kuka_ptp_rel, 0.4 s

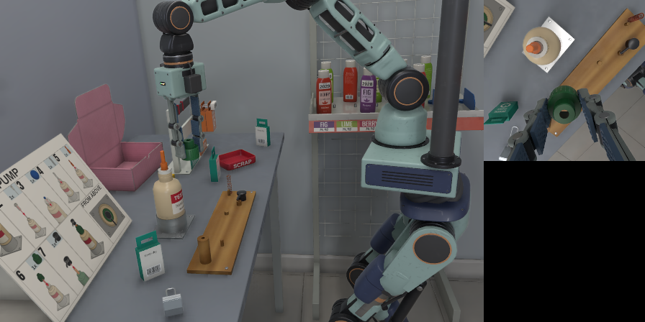R joints -22 39 38 70 -23 79 -102, 441 405 230, 0 0 -100, -33 -94 0, 40. Torso joints 348. Base. Camera -109 1242 574, 42 -83 -37, -90 -42 -7

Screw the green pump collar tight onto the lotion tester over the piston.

PTP_REL {A1 1.50, A2 5.52, A3 4.77, A4 -10.63, A5 -5.27, A6 6.94, A7 -32.10}
GRIP(34.0)
